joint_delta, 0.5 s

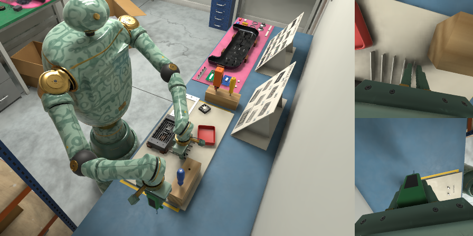R joints 62 32 -25 74 149 165 28, 563 -359 191, -1 0 -100, -100 1 1, 42. L joints 76 -11 -90 44 101 -93 84, 526 -61 33, 0 0 -100, 0 -100 0, 12. Torso joints 336. Base. Camera 803 -659 1057, -30 59 -75, 89 46 1

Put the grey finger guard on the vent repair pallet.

R501501498502501503500490 L536561507640540441595532 B500500500
